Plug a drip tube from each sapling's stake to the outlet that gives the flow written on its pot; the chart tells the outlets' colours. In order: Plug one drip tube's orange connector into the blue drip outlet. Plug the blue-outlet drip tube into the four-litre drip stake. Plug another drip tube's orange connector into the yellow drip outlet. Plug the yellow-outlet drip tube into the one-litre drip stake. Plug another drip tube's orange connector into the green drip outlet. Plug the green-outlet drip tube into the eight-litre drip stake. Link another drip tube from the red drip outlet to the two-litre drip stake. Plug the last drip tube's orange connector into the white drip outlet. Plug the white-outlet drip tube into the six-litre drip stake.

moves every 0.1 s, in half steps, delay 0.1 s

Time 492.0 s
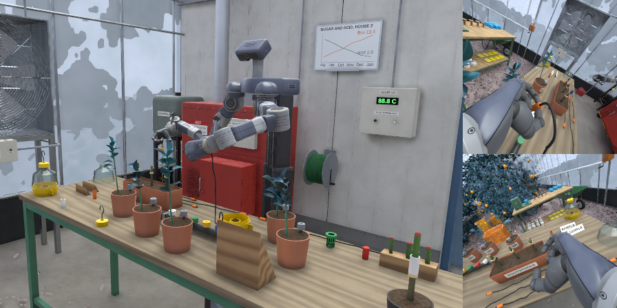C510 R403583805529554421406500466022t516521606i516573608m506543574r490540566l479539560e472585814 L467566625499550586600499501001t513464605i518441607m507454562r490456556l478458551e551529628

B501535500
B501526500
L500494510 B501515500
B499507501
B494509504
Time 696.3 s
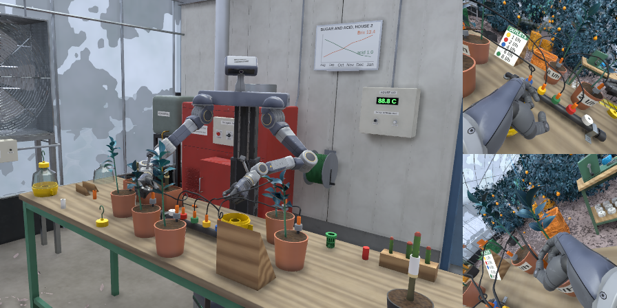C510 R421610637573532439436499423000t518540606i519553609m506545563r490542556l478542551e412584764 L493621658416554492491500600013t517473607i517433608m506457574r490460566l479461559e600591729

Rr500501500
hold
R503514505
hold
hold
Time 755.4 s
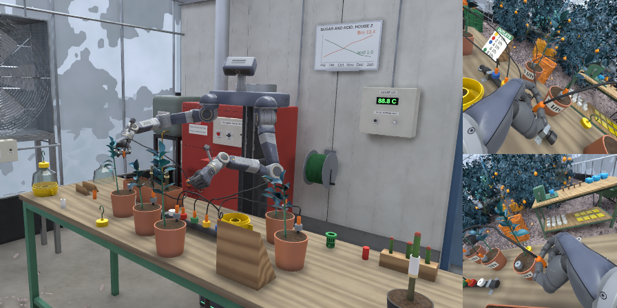C510 R364593728549558434420500440002t518535606i518558608m506546562r490544556l478542551e397560846 L451614668415546475472501596002t520465606i519442607m506455563r490457556l478459551e557610738

R499554473496504497500t501510495i502488492 L495562485501490504500t502480488i504519486
R500540480 L496546487t501483490i504517488
R501528486498502500500 L498530491500496502500t501487494i503514491m500500499r500499499l501499499
R501514494 L501514496t500492497i502510494
Lr500500499
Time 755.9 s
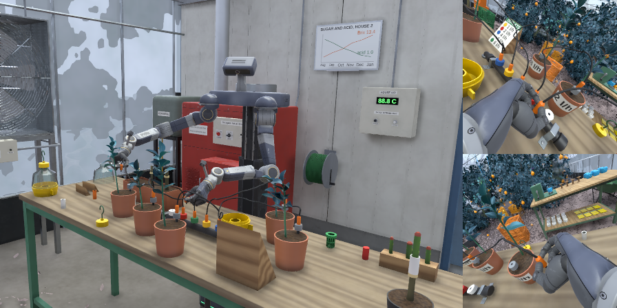C510 R363606722548555432418500442002t518534606i518558608m506546562r490544556l478542551e400569839 L449628665415544469466500594001t521465606i518442607m506455562r490456555l478458550e553611739

L504498501t500491496
hold
hold
hold
hold
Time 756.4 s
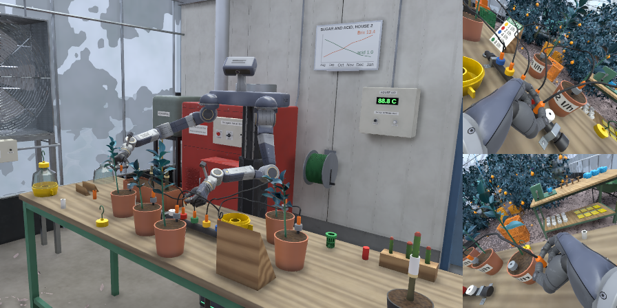C510 R363606722548555431418500442002t518534606i518558608m506546562r490544556l478542551e400569839 L449628665415544469466500594002t521465606i519442607m506455562r490457555l478458550e553611739

hold
hold
hold
hold
Lt499490495m500500501r499500501l500501501
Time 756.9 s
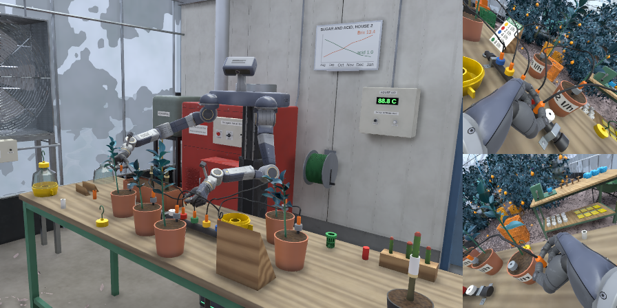C510 R363606722548555431418500442002t518534606i518558608m506546562r490544556l478542551e400569839 L449628665416544469466500594002t521465606i519442607m506455562r490457555l478458550e553611739

hold
hold
hold
hold
hold
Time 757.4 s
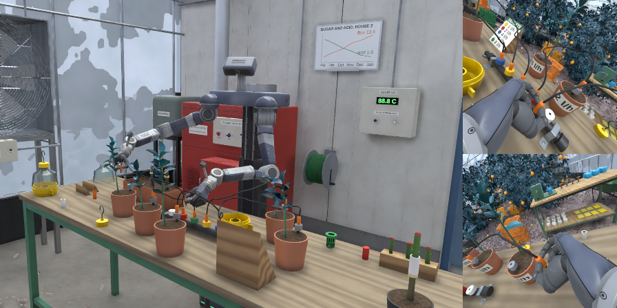C510 R363606722548555431418500442002t518534606i518558608m506546562r490544556l478542551e400569839 L449628665416544469466500594002t520465606i519442607m506455563r489457556l478459551e553611739

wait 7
L487500493498500500500
L468500487495500497500
L451500480491498494500
L445502479487498491500e449470441
L453504482487500493500t499489494i502512492
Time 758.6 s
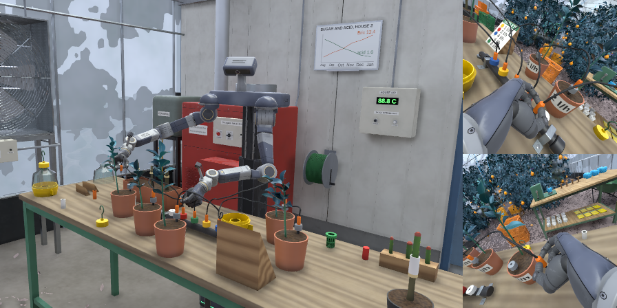C510 R363606722548555431418500443002t518534606i518558608m506546562r490544556l478542551e400569839 L440629661417545466465506594002t520465606i519442607m506455563r489457556l478459551e545606729

L468506487489500494500i502512493
L483506494493498496500t499490495i501511493
L492504498
hold
L502500498
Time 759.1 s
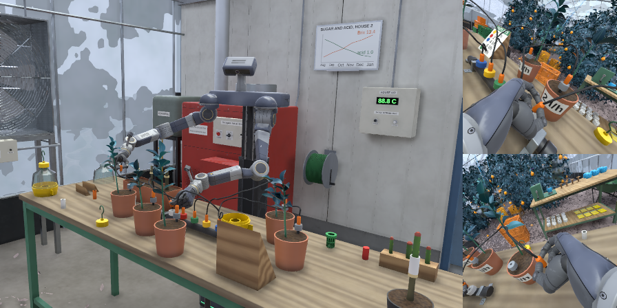C510 R363606722548555431418500442002t518534606i518558608m506546562r490544556l478542551e400569839 L433631659419545463465514593002t517465606i518442607m506455563r489457556l478459551e539603725

hold
hold
hold
L504502501512502502500
L504504501521502506500
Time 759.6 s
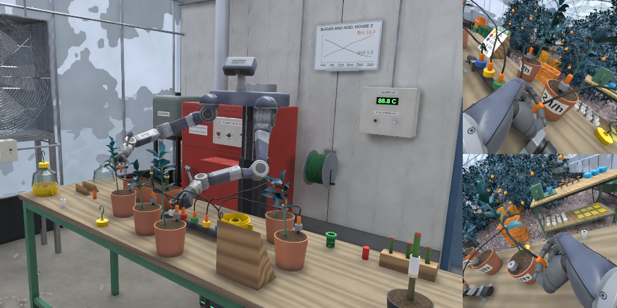C510 R363606722548555431418500442002t518534606i518558608m506546562r490544556l478542551e400569839 L433632658419546465465510593002t517465606i518442607m506455563r489457556l478459551e539603725

L502504500515502505500
L502506502
L504506503
L507508504
L511510504
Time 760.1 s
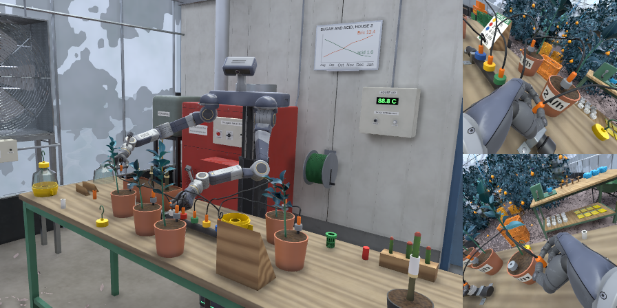C510 R363606722548555431418500442002t518534606i518558608m506546562r490544556l478542551e400569839 L433633659417547469466503594002t518465606i519442607m506455563r489457556l478459551e540604725

L513514505t501488494i503513491
L513514507t501485493i503515490
L511514506t501483491i504518488
L507512504502500500500t501481489i505520485
Lt501479487i505522483
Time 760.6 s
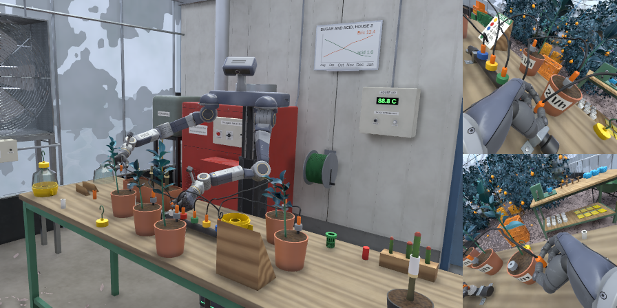C510 R363606722548555431418500442002t518534606i518558608m506546562r490544556l478542551e400569839 L435634659417546469466503594002t520465606i519442607m506455563r489457556l478459551e541604726

Lt501478486i505523482
L507510506
hold
hold
hold
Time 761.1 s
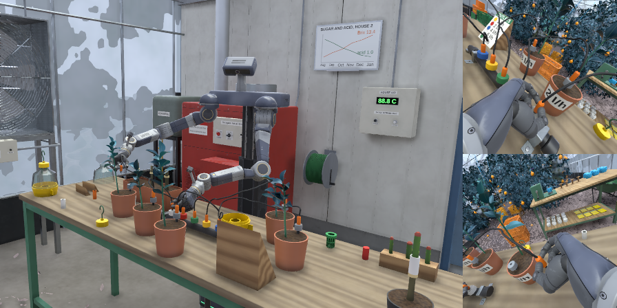C510 R363606722548555431418500442002t518534606i518558608m506546562r490544556l478542551e400569839 L435634659417546469466503594001t520464606i519442607m506455563r489457556l478459551e541604727

hold
hold
L504506503t500484491i503517488
L502504500t500495498i501506497
Lt500501500i500499500
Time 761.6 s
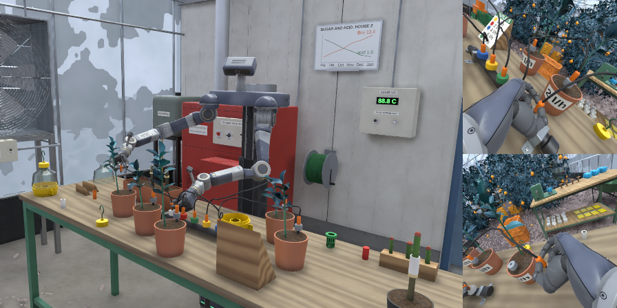C510 R363606722548555431418500442002t518534606i518558608m506546562r490544556l478542551e400569839 L435634659417546469466503594002t520465606i519442607m506455563r489457556l478459551e541604726

Lt500503500i499498500
Lt500504501i499496500
L502500500t500505501i500495500
L502488502t498505500i499494500m500501505r500500503l500501501
L503476505502500502500t498503500i499496500m500501506r500502506l501502505
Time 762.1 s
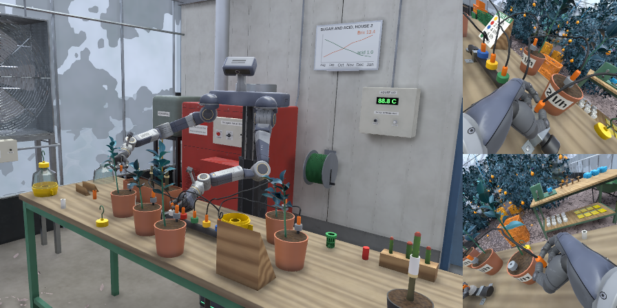C510 R363606721548555431418500442002t518534606i518558608m506546562r490544556l478542551e400569839 L435634659417547469466503594011t520471607i518436608m506455564r489457556l478459551e541604726

L505472505504498503500t498501500m500500506r501504505l501501504
L503474505504498503500m500500506r500502505l501502504e502494490
L502484502t499500500m500501505r500499503l501501505
Lm500501504r500499503
L502498500r500500502
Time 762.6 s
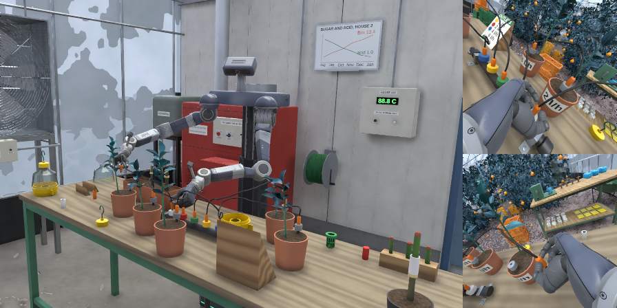C510 R363606722548555431418500442002t518534606i518558608m506546562r490544556l478542551e400569839 L435629660417546469465500594012t518472606i517434608m506457573r490459564l479461558e542604726

Lm500500501
Lr500501501
hold
Lt500497500i500502500
L500498500t500495500i500505500
L498498498502500500500
Li501505500
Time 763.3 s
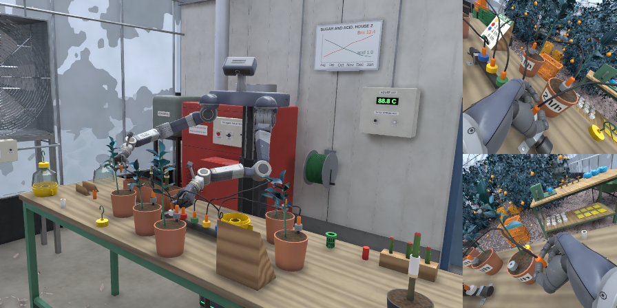C510 R363606722548555431418500442002t518534606i518558608m506546562r490544556l478542551e400569839 L434629660417546469465500594006t517468606i518437608m506457574r490460566l479461559e541604725

Li501505500
L502498500t500499500i501505500
Lt500498500i500505500
Lt500497500i500505500
Lt500497500i500505500
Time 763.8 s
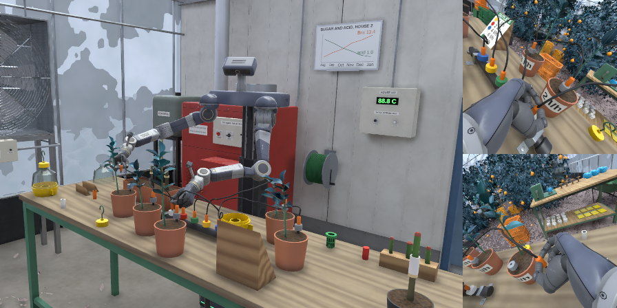C510 R363606722548555431418500442002t518534606i518558608m506546562r490544556l478542551e400569839 L434629659417546470465499594000t517465606i519444608m506457574r490460566l479461559e541604725

Lt500497500i501505500
Lt500497500i501505499
Lt500496500i501505499
Lt500495499i500501499
Lt500499498i500502498
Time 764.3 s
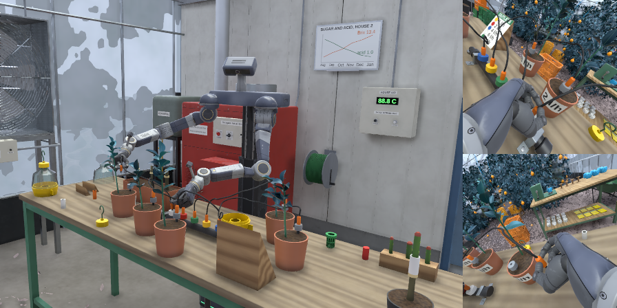C510 R363606722548555431418500442002t518534606i518558608m506546562r490544556l478542551e400569839 L434629659417546469465499594000t518463607i519447609m506457574r490460566l479461559e541604725

Lt501488492i502513491m500500499r500500499l500499499
Lt503479485i505521484m500500497r500500497l500500497
Lt504474481i506524480l501500497
L504496501m500500497r500500497l501499497
L507496504t503476482m500500497r500500497l501499497
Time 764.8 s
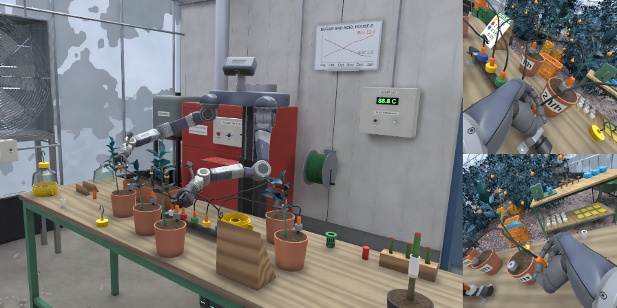C510 R363606722548555431418500442002t518534606i518558608m506546562r490544556l478542551e400569839 L434629659417546470465499594000t518460606i519448608m506457571r490460563l479461556e541604725

L509500504t503480486i505520484m500500497
L507506504t502483489i504517488m500500497r500500497l500500498
L505512503t501488492i503514491m500500497r500499497l500500498
L504520503t501486491i503515490m500500497l500500498
L504524503t502484489i504517488m500500497r500499497l500499498
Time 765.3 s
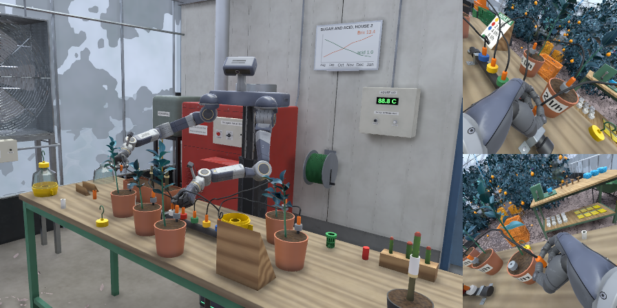C510 R363606722548555431418500442002t518534606i518558608m506546562r490544556l478542551e400569839 L435629660416545469466500594000t519461606i519448608m507456566r490459558l479460553e542604726

Lt502481488i504519486m500500497
Lt502479486i504520484m500499498r500499498
Lt503477484i505522482l500499499
Lt503476483i505523481m500499499r499498499
Rt501510496
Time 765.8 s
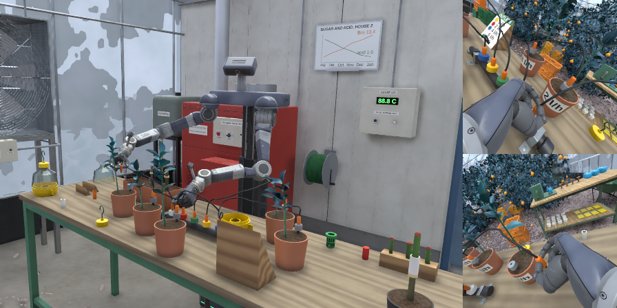C510 R364606722548555431418500442002t518534606i518558608m506546562r490544556l478542551e400569839 L435629660416545469466500594000t519461605i520449607m507455563r490458556l478459551e542604726

hold
hold
hold
hold
hold
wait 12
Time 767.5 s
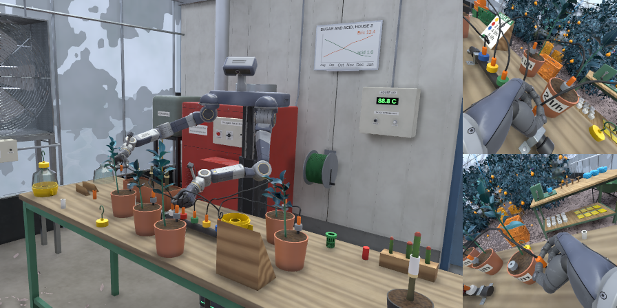C510 R363606722548555431418500442002t518534606i518558608m506546562r490544556l478542551e400569839 L435629660416545469466500594000t519461605i520449607m507455563r490457556l478458551e542604726

hold
L503528505
L503536505
L505548505
L505554505
L507558507
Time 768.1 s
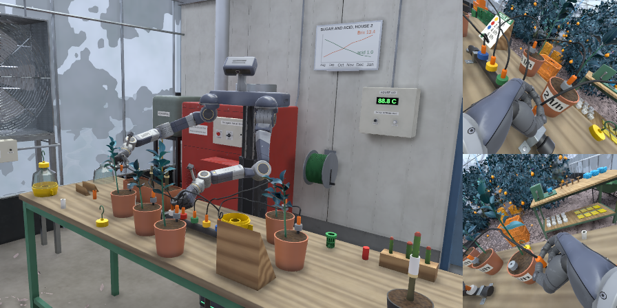C510 R364606722548555431418500442002t518534606i518558608m506546562r490544556l478542551e400569839 L435631660416544469466501594000t519460605i520449606m507455563r490457556l478458551e541604726

L507554507
L505532503
L506508501
L506504501
hold
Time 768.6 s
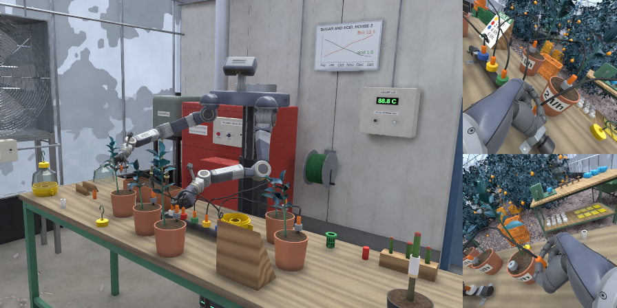C510 R363607721548555432418500442002t518534606i518558608m506546562r490544556l478542551e400569838 L435631659417546470466500594000t519461605i520449607m507455563r490457556l478458551e541605726

hold
hold
L504504501
Lt502483488i504516487m500500502r500501502l500501501
Lt500497497i500500496m500501507r500501504l501501503
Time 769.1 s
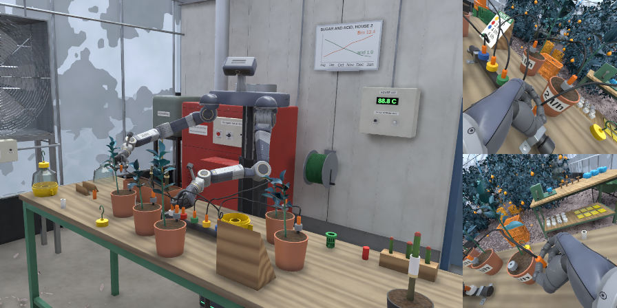C510 R363606722548555431418500443002t518534606i518558608m506546562r490544556l478542551e400569839 L435631660417546470466500594000t519461606i519449608m507455563r490457556l478459551e541605727

Lt499510502i498487500m500501507r501503507l501502507
Lt499513502i498484500r500501505l501501505
Lt499515503i498484501
L510498502t499507500i499493501m500500502r500500502l500500502e505498495
L517492506t500501499i500499500m500500505r500500502
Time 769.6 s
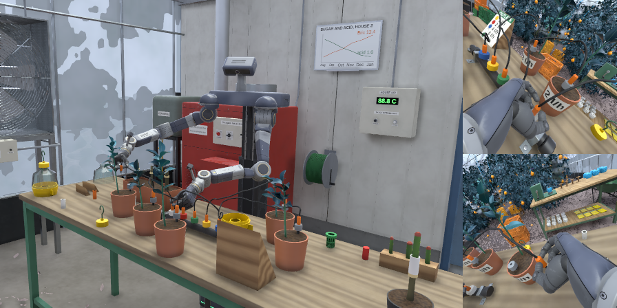C510 R363606722548555431418500442002t518534606i518558608m506546562r490544556l478542551e400569839 L435631660417546470465499594016t517475607i517431607m507456570r490459563l479460557e542605727

L527486509i500502500r500500502l500500502
L532486513i500502500r500500502
L523490509
Ll501501501
L502500500
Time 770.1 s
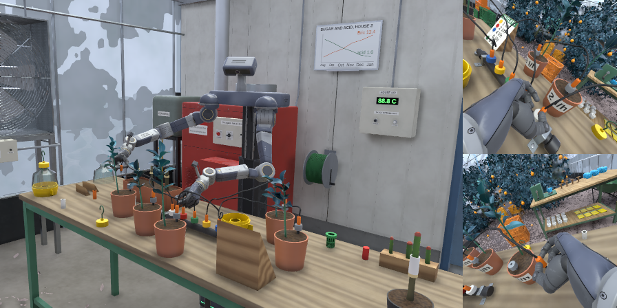C510 R363606722548555431418500442002t518534606i518558608m506546562r490544556l478542551e400569839 L440628662417546470465499594014t517473606i517433608m507456575r490459565l478461559e547607730

hold
hold
hold
hold
R510498492500498500500 L515490505500506498500
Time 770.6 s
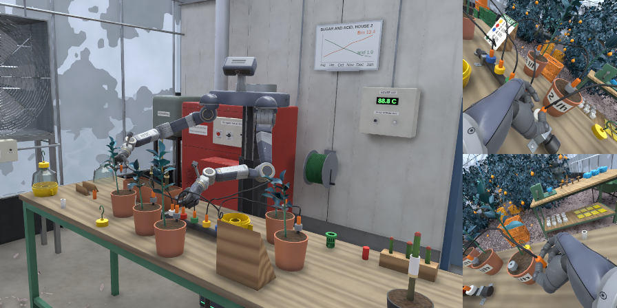C510 R363606722548555431418500442002t518534606i518558608m506546562r490544556l478542551e400569839 L440629662417546470465499594014t517473606i517433608m507456575r490460566l479461560e547607730

R514500480 L527480509500514498500
R520502471500496500500 L531474510500520498500
R521502467 L529470510499524496500e544494493
R521502466502496502500 L524466511499530494500
R524502464502494502500e497494463 L520464512501534494500
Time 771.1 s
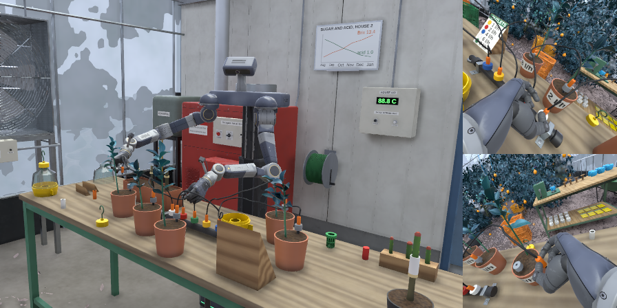C510 R368607714550555433420500440002t518534606i518558608m506546562r490544556l478542551e399569833 L447622665414549486485501599014t517473606i517433608m507456575r490460566l479461560e558606730

R524502464e498496461 L518466512501534494500
R521502466500496500500e501498464 L518470510501530494500
R520502469500496500500 L516474509501526496500
R518502473500496502500 L513476509501522496500
R515502478 L509480506501518496500
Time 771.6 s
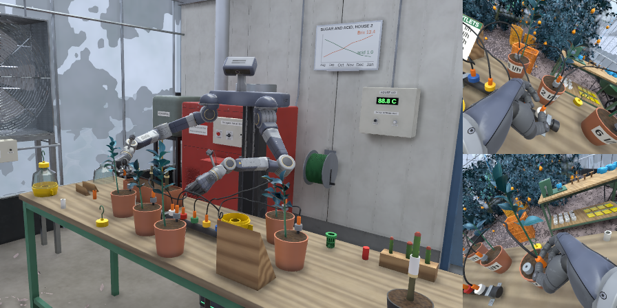C510 R373608704553556436423500436002t518534606i518558608m506546562r490544556l478542551e400569824 L451614668416553509511500599014t517473606i517433608m507456575r490460566l479461560e572592715

R511500486500498500500 L507486504500512498500
R507500493 L505492503500506500500
R504498499
hold
hold
hold
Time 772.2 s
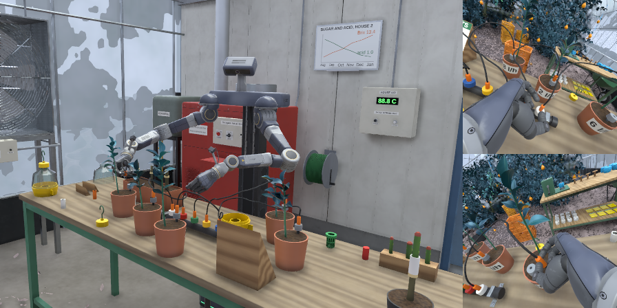C510 R374608702553556437424500435002t518534606i518558608m506546562r490544556l478542551e400569822 L452612669417554514517500599014t517473606i517433608m507456575r490460566l479461560e574586711

hold
hold
L500498502
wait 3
R512500490498504500500
R523500476496510499500
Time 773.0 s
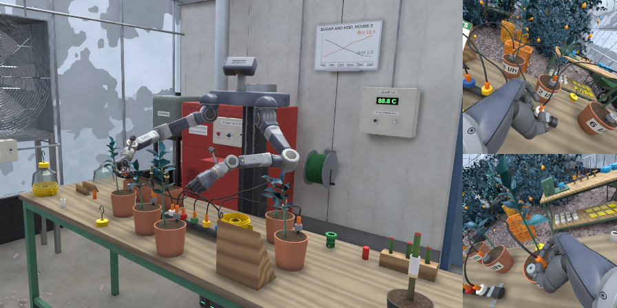C510 R374608702553556436423500436002t518534606i518558608m506546562r490544556l478542551e400569822 L452612669417554514517500599014t517473606i517433608m507456575r490460566l479461560e574586710

R533504466494516501500
R534506464492518500500
R528506473492516500500
R520506484494514501500
R509506494
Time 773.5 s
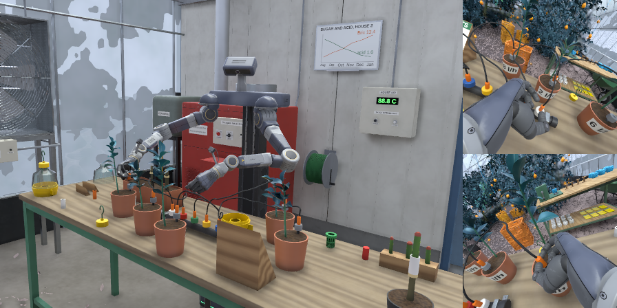C510 R381610693544551426415496447002t518534606i518558608m506546562r490544556l478542551e400567818 L452612669417554514517500599014t517473606i517433608m507456575r490460566l479461560e574586711

R507506497498504500500
R504504501500502500500
hold
hold
hold
